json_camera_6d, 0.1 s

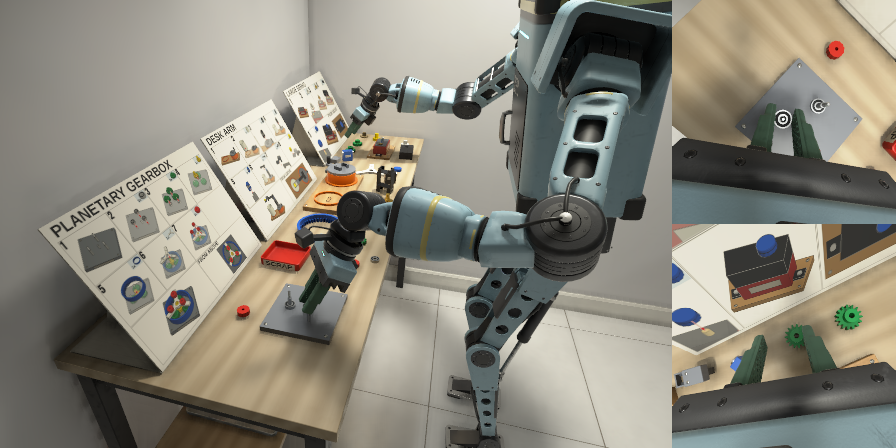R 60 -359 1630, -48 59 65, 49 -43 76, 45. L -53 148 789, -48 82 31, -26 -47 84, 21. Base. Camera 576, 0 -87 -49
{"right": {"position": [0.060, -0.359, 1.630], "rotation": [-0.726, -0.682, 0.090, 0.495, -0.426, 0.757], "gripper": 0.045}, "left": {"position": [-0.053, 0.148, 0.789], "rotation": [-0.838, -0.322, -0.441, -0.261, -0.472, 0.842], "gripper": 0.021}, "base": [0.000, 0.000, 0.000]}

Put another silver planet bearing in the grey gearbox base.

{"right": {"position": [0.060, -0.359, 1.630], "rotation": [-0.726, -0.682, 0.090, 0.495, -0.426, 0.757], "gripper": 0.045}, "left": {"position": [-0.054, 0.151, 0.790], "rotation": [-0.837, -0.323, -0.441, -0.261, -0.472, 0.842], "gripper": 0.009}, "base": [0.000, 0.000, 0.000]}
